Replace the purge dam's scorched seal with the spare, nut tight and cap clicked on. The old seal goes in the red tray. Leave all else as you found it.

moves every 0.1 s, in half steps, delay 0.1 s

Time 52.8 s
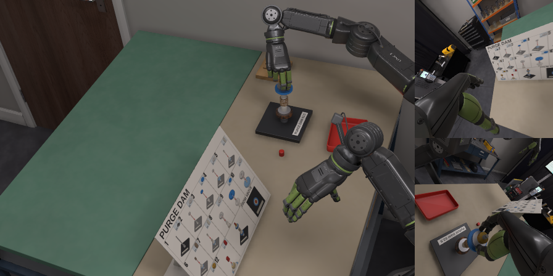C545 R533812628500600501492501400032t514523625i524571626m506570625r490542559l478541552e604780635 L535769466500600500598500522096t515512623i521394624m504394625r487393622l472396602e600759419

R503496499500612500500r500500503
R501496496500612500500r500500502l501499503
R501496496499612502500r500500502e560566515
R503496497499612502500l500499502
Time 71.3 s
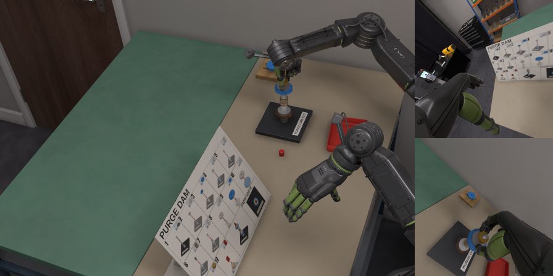C545 R533811628500600500537500593030t515525624i523570625m506570625r490540566l479539560e597765627 L535769466500600500598500522096t515512623i521394624m504394625r487393622l472396602e600759419

hold
hold
Rt500504500i500496500m500495500
R503496499500498500500
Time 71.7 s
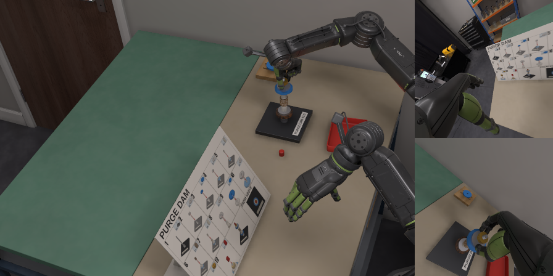C545 R533811628500600500538500592028t515525624i523569625m506568625r490540566l479539560e597765627 L535769466500600500598500522096t515512623i521394624m504394625r487393622l472396602e600759419

Ri500496500m500495500
R503498499500498500500t500503500i500496500m500495500
R503498499t500498500i500496500m500499499
R503498499500492500500t500499500i501500500m500499499
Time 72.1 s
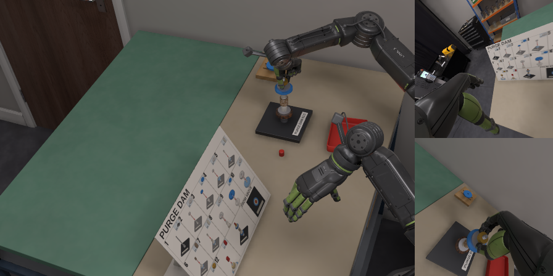C545 R533811629500600500536500593023t515527624i524564625m506564625r490540566l479539560e597765627 L535769466500600500598500522096t515512623i521394624m504394625r487393622l472396602e600759419

R503498499500458500500t501508498i500498499m500495498r500500499l500500499
R503496499499420502500t501517496i499494498m499491497r500500497l500500497e545552543
R503494499499404502500t501514496m500492497l501500497e557578551
R504494501499402502500t500513496i499494498m500492497r500500497
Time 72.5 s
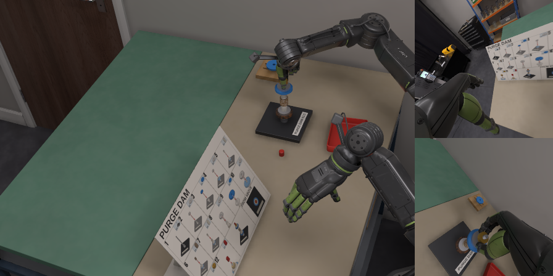C545 R533811628501600499488501599019t516529624i524563625m506563625r490540564l479539557e605775635 L535769466500600500598500522096t515512623i521394624m504394625r487393622l472396602e600760419

R504496499499402502500t501516495i499493498m500492497r500500497l501501498
R504494501501402503500t501518494l501500498
R504494501501402503500t501518494i499494498m499493497r500500497l500500498
R502496501501402503500t500519494i499492498m499492497l500500498
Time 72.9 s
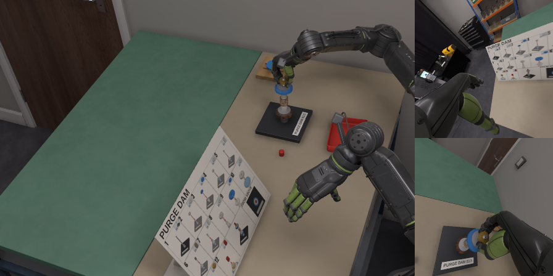C545 R533811628501600500419501559015t516531623i524562624m506560624r490540560l479539554e617791641 L535769466500600500598500522096t515512623i521394624m504394625r487393622l472396602e600760419

R502496501499400502500r500501497l500500498
R502496501499400502500i499492498m500492497l500501498
R499496502499400502500t502513496i499494498r500501498
R498496499499400502500i499493498r500501498l500501499
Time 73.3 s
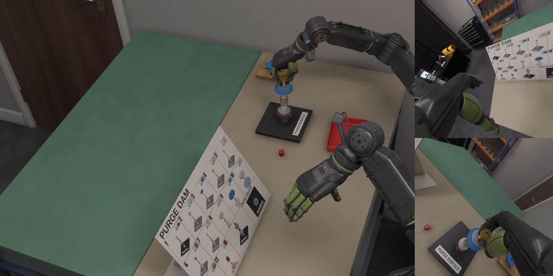C545 R533811629501600501401501488002t516539622i523558624m506553622r490541557l479540552e623799642 L535769466500600500598500522096t515512623i521394624m504394625r487393622l472396602e600760419

R499496497497400501500t501513496i499492498m500498500l500501499
R499494497497408501500m500498500r500501499
R499494497497442501500t501513495i498491497m500497500r499501499l500501499
Rt501514495i498490497r499501499
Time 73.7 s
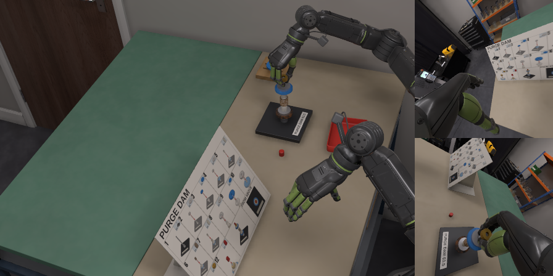C545 R533811629500600501420500440000t516539622i524558624m506551622r490542556l478541551e619793642 L535769466500600500598500522096t515512623i521394624m504394625r487393622l472396602e600760419

R500494494500496500500
Rt501515495i498489497r500501500
hold
Rt501512496i498492497
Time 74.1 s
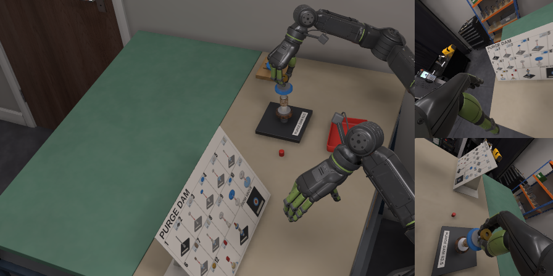C545 R533811629499600501421500439000t516539623i524556625m506550622r490543556l478542551e619793641 L535769466500600500598500522096t515512623i521394624m504394625r487393622l472396602e600760419

Rt501503499i499498499m501500500
Rt500498500i500502500m500502500r500499500
R501496496t500497500i500504500m500504500
Rt500495500i500506500m500506501
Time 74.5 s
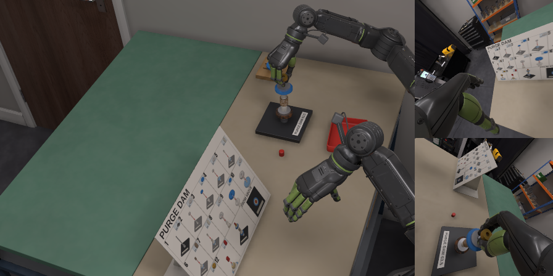C545 R533811629499600501421500439005t516536623i524559625m506553622r490542556l478542551e619793641 L535769466500600500598500522096t515512623i521394624m504394625r487393622l472396602e600760419

Rt500481500i500517500m500522502r500499502l500498504
Rt500474501i500521501m500526503r500498506l500499503
Rm500521502r500500505l501498505
Rt499491500r500499503l501499503
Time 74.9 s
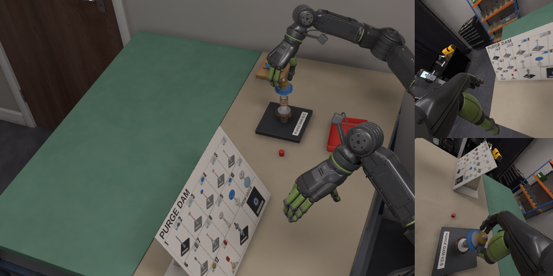C545 R533811628500600501421500439051t516513624i524579626m506578625r490541561l478540554e619793641 L535769466500600500598500522096t515512623i521394624m504394625r487393622l472396602e600760419

Rt500499501r500500502
Rr500500502l500500502
Rm500501500r500500502
Rr500500502l500500502
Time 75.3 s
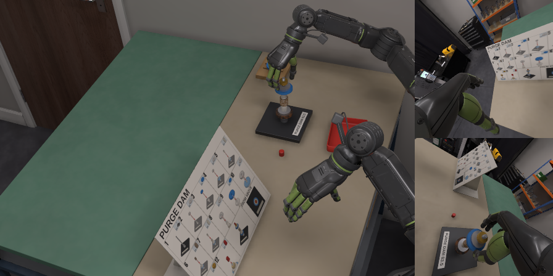C545 R533811629500600501421500439055t515512625i524581626m506582626r490541564l478539558e619793641 L535769466500600500598500522096t515512623i521394624m504394625r487393622l472396602e600760419

Rr500500502
Rr500500502l501500502
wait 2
R503484499
R503472499
R503460497500500500500
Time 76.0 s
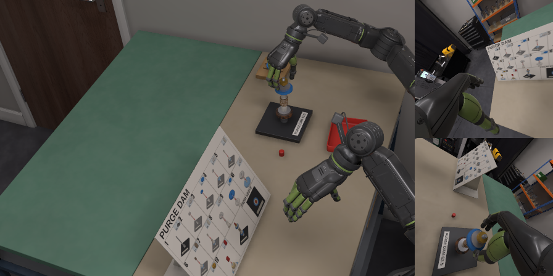C545 R533809629500600500421500439055t515512625i524581626m506582626r490541566l479539560e618792641 L535769466500600500598500522096t515512623i521394624m504394625r487393622l472396602e600760419

R503456497
R503458499
R503466499
R503480499
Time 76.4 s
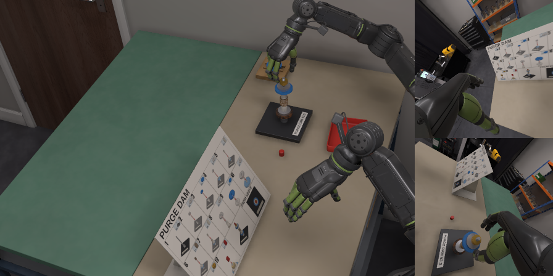C545 R533801629500600500421500439055t515512625i524581626m506582626r490541566l479539560e616788640 L535769466500600500598500522096t515512623i521394624m504394625r487393622l472396602e600760419

hold
hold
hold
hold
Rt500511500i500489500m500489500
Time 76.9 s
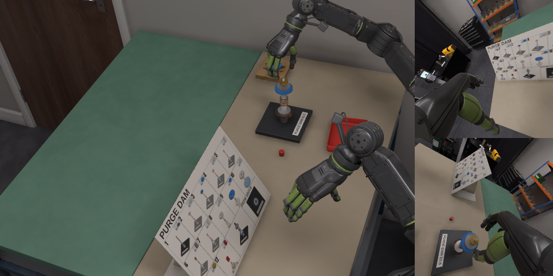C545 R533800629500600500421500439054t515512625i524581626m506581626r490541566l479539560e615788640 L535769466500600500598500522096t515512623i521394624m504394625r487393622l472396602e600760419

R503496497500508500500t500505499i500497499m500497499
R503498497500542500500i500496500m500496500
R503498499500578500500t499504500i500496500m500496500
R503496499500596500500t500503500i500495500m500495500
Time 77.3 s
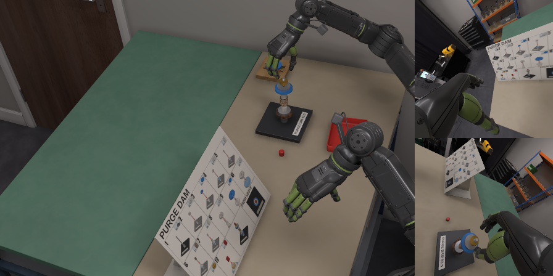C545 R533800629500600500403500474039t515519624i524573626m506573625r490541566l479539560e618791641 L535769466500600500598500522096t515512623i521394624m504394625r487393622l472396602e600760419

R503496497500600500500t500504500m500496500
R503496497498600499500t500505499i500497499m500497499
R501498498498600499500t501513498i499493499m500494498r500500497l500500498
R501498498501600498500t500502500i500499500m500498500r500499500l500500499
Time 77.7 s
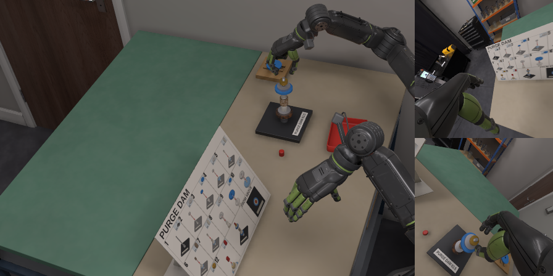C545 R533800629500600499407500538028t515526624i524568625m506569624r490541565l479539559e618791641 L535769466500600500598500522096t515512623i521394624m504394625r487393622l472396602e600760419

R501498496501600498500t500497501i500502501m500502501r500500501l500500501e460448486 Le500500500
R503496497501600498500t499494501l500500501
R503494499500598500500
R501500496501590498500e451440470
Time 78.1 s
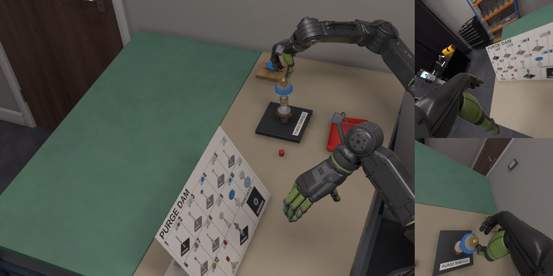C545 R533800628500600500457500590032t515523624i524570626m506571625r490540566l479539560e609779637 L535769466500600500598500522096t515512623i521394624m504394625r487393622l472396602e600759419

R501500496501582498500e457424464
R501498496499582497500e462408453
R503496499499590497500e459400437
R501496498500578500500e460426441
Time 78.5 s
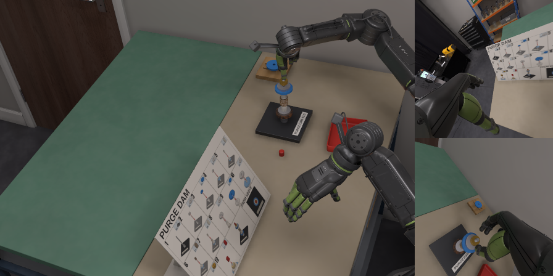C545 R533800629501600499520501598032t515523624i524570626m506571625r490540566l479539560e600761627 L535769466500600500598500522096t515512623i521394624m504394625r487393622l472396602e600759419

R501496498502542501500
hold
hold
hold
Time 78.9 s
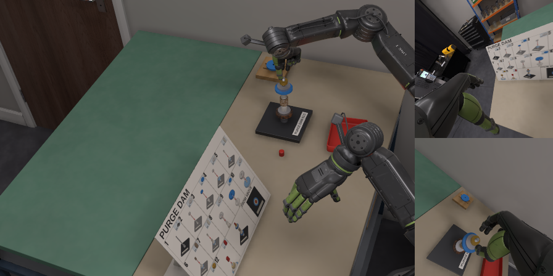C545 R532800629500600500538500592032t515523624i524570626m506571625r490540566l479539560e597757623 L535769466500600500598500522096t515512623i521394624m504394625r487393622l472396602e600759419

hold
R504508495
R506522495
R506538495e498526512
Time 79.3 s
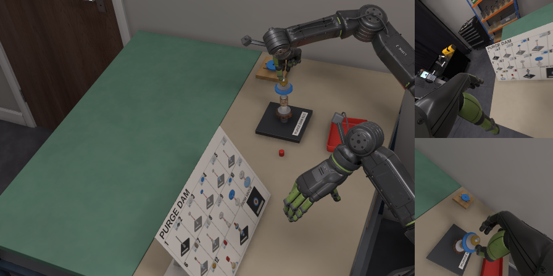C545 R533804628500600500538500593032t515523624i524570626m506571625r490540566l479539560e597758624 L535769466500600500598500522096t515512623i521394624m504394625r487393622l472396602e600759419

R505548497e496534513
R504544499e496530511
R505528497e498520508
R503512497
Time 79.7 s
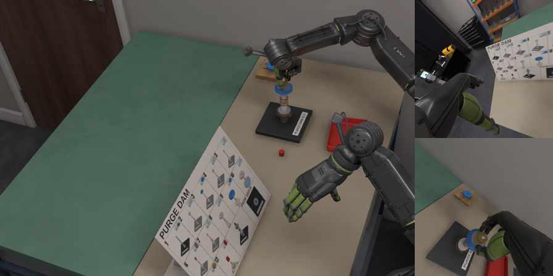C545 R533812628500600500538500593032t515523624i524570626m506571625r490540566l479539560e597764626 L535769466500600500598500522096t515512623i521394624m504394625r487393622l472396602e600759419

hold
hold
hold
R502494501t500505500i500494500m500495500
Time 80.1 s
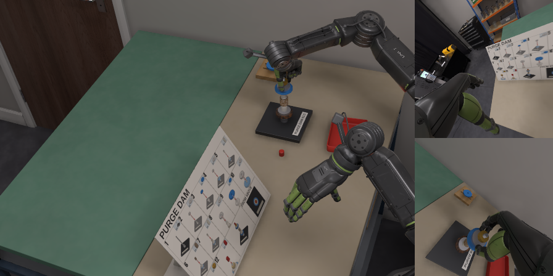C545 R533812628500600500538500593033t515523624i524571626m506571625r490540566l479539560e597764626 L535769466500600500598500522096t515512623i521394624m504394625r487393622l472396602e600760419

R500488500
Rt500505500i500494500m500498500
R501492496500498500500t500504500i500499500m500500499
Rt500501500i500497499m500497499
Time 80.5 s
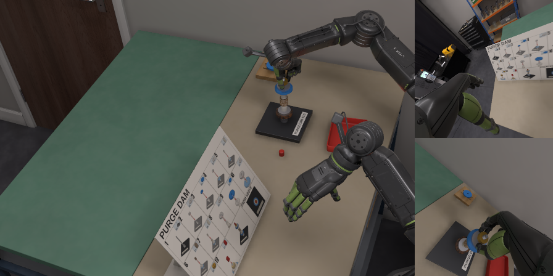C545 R533811628501600500537500593025t515528625i524566626m506569625r490540566l479539560e597764626 L535769466500600500598500522096t515512623i521394624m504394625r487393622l472396602e600760419

R503496497499492502500t501508498i499494498m500493498r500500498l500500499
R504498499499458502500t501515495i499490497m500491497r500500497l501500497e525532529
R504496499499422502500t501509497i499493498m500495498r500500497e544560547
R504496501499404502500t500510497i499492498m500495498r500500497l501501497e554576550
